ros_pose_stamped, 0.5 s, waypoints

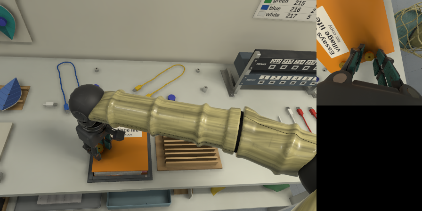R 478 207 879, 0 0 -100, -100 -4 0, 35. Camera 306 -67 1522, 53 29 -80, 60 -79 11
pose: {position: {x: 0.4784, y: 0.2075, z: 0.8786}, orientation: {x: -0.722, y: 0.692, z: 0.002, w: 0.000}}
gripper: {position: 0.0350}

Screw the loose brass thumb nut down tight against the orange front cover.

pose: {position: {x: 0.4784, y: 0.2074, z: 0.8786}, orientation: {x: -0.727, y: 0.686, z: 0.002, w: 0.000}}
gripper: {position: 0.0000}
